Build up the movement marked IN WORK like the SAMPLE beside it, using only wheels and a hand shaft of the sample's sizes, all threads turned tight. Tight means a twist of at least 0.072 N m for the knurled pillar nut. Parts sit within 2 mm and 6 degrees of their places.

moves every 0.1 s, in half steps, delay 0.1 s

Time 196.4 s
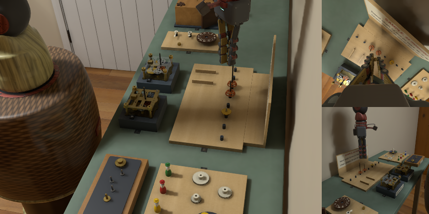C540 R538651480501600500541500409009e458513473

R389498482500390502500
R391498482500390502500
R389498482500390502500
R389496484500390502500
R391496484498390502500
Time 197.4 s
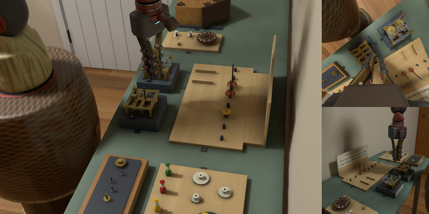C540 R486653472500600500566500575009e423500469

R494544497500440502500
R498530498500462500500
R498512498500482498500
hold
hold
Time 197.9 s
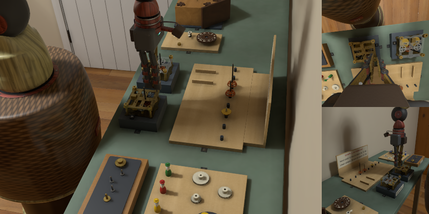C540 R485662472500600500532500595009e430504469

hold
hold
hold
R498498498
hold
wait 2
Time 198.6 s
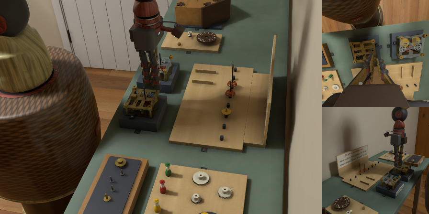C540 R485662472500600500532500595009e430504469

hold
R504502497
R510506497
R508508497
R502506498
R498506498
R498504498
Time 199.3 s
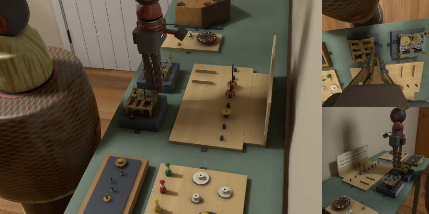C540 R487663472500600500532500595009e432505469

R498504498
hold
hold
R498498498500522500500
R500498498500546500500
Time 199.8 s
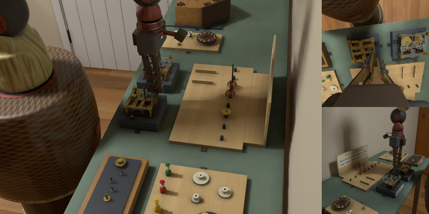C540 R487664472500600500532500595009e433505469

R500498498500576500500
R500498498500598500500
R500498498500612500500
R500498498500614498500
R498498498500614498500
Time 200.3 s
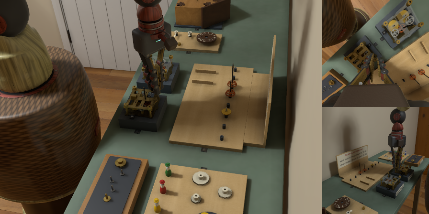C540 R487664472499600500584501554009e434505469

R497498496500614500500
R497498496500614500500
R498498498500614500500
R498498498500614500500
R498498498500614500500
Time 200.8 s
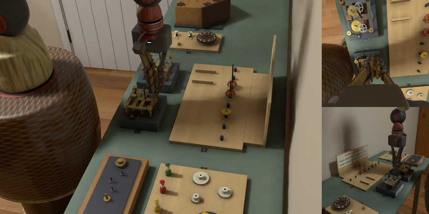C540 R487664471500600500591500458009e433505469

R498498498500614500500
R498498498500614500500
R498498498500614500500
R498498498500614500500
R498498498500614498500
